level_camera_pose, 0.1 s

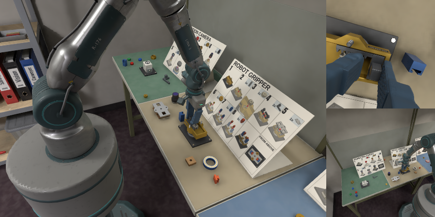R 122 639 722, -2 100 7, -38 -7 92, 23. Base. Camera 706, 0 63 77, 100 0 0
R530660431498600507462493592023 B500500500

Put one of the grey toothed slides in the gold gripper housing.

R530658431
